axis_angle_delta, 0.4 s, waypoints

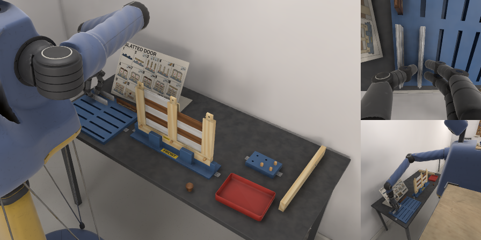R 632 323 42, -8 0 -100, -100 1 8, 16, tips 0 -20 177, 15 19 178, -15 19 178. Base. Camera -508 -1116 1331, 61 46 -64, 60 -80 0

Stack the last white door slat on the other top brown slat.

position: -0.1 0.1 -1.0; rotation: 0.43 -0.89 0.18 0.2; gripper: 0.4; thumb: 0.0 0.7 0.0; index: 0.0 -0.7 0.0; middle: 0.0 -0.7 0.0
base: 0.0 0.0 0.0
